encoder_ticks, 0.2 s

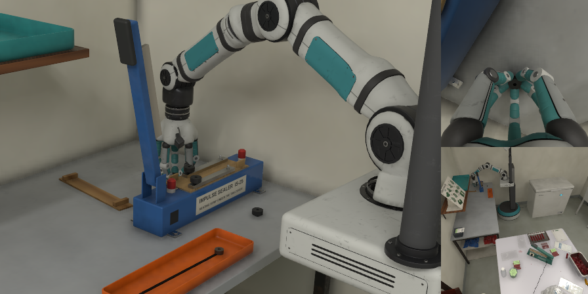R joints 10 57 68 0 55 -4, 723 -122 823, 0 0 -100, 99 -11 0, 20, tips 0 -17 146, 17 -5 146, 12 14 146, -11 15 146, -17 -6 146. Torso joints 650. Base. Camera -454 1107 1498, 61 -72 -33, -75 -66 5
2167,2699,2818,2047,2673,2001,20,0,-17,146,17,-5,146,12,14,146,-11,15,146,-17,-6,146,650,0,0,2048

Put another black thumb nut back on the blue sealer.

2169,2667,2828,2047,2695,1795,5,0,-7,142,4,-1,139,2,3,138,-2,2,138,-3,0,138,650,0,0,2048
